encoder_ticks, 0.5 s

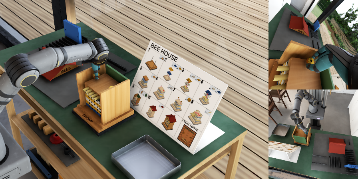R joints 37 36 43 77 9 55 -65, 570 27 176, -1 0 -100, 56 83 -1, 10, tips 13 24 104, 13 55 105, 6 37 53. Torso joints 514. Base. Camera -183 -1114 1131, 51 61 -60, 77 -64 1
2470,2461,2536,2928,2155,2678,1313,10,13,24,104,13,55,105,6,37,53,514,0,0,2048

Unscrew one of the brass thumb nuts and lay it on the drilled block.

2472,2465,2539,2917,2157,2692,1307,0,12,29,103,14,50,104,6,38,53,514,0,0,2048
